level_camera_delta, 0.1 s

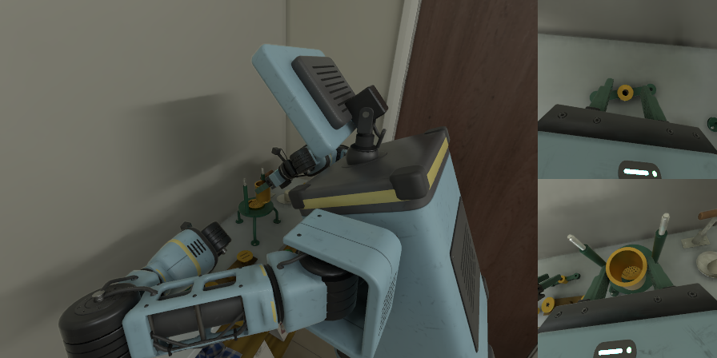R -35 426 835, -67 64 38, 49 0 87, 61. L -257 570 602, -48 76 44, 68 1 73, 48. Base. Camera 636, -1 43 90, 100 3 0

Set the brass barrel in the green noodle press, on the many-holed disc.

R496500501500500500492 L500500500 B500500500
